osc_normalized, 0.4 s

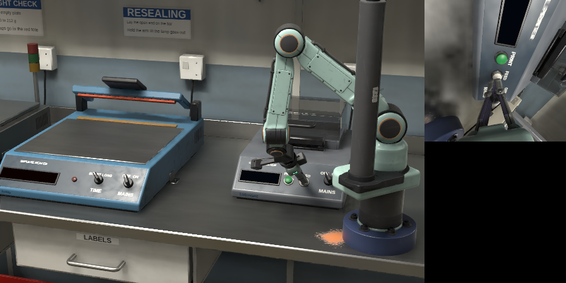R 242 53 984, 35 -65 -68, 79 -18 59, 0. Camera -1155 1065 1668, 83 -45 -32, -47 -88 -1

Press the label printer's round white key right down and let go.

[0.024, -0.024, -0.042, 0.000, 0.000, 0.000, 1.00]
